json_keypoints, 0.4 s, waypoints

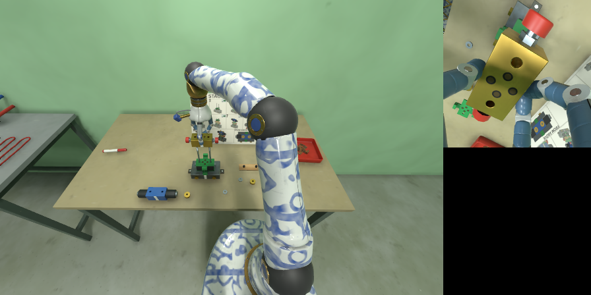R 515 235 257, -9 0 -100, 100 -1 -9, 31, tips 0 -44 146, 5 12 141, -6 12 141. Base. Head 0 48. Camera 19 151 732, 67 0 -74, 0 -100 0
{"arm": {"points": [526.8, 234.7, 376.7, 490.1, 235.3, 259.6, 540.8, 235.0, 254.8], "thumb": [0.0, -43.7, 146.3], "index": [5.0, 12.1, 140.7], "middle": [-5.8, 12.1, 141.1]}, "base": [0.0, 0.0, 0.000], "head": [0.001, 0.839]}

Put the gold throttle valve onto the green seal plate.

{"arm": {"points": [524.9, 233.5, 289.0, 496.7, 233.8, 171.0, 532.6, 233.9, 167.9], "thumb": [0.0, -10.5, 135.3], "index": [-11.3, -6.7, 125.1], "middle": [11.4, -6.9, 123.8]}, "base": [0.1, 0.1, 0.000]}
